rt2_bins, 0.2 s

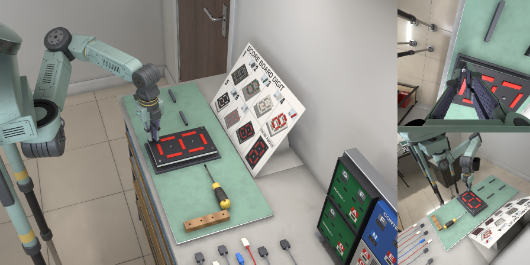R 571 31 81, 0 0 -100, 96 29 0, 8. Base. Camera 333 -1082 1115, 26 69 -67, 94 -34 0

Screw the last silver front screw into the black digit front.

0 128 128 123 128 128 128 255 128 128 128
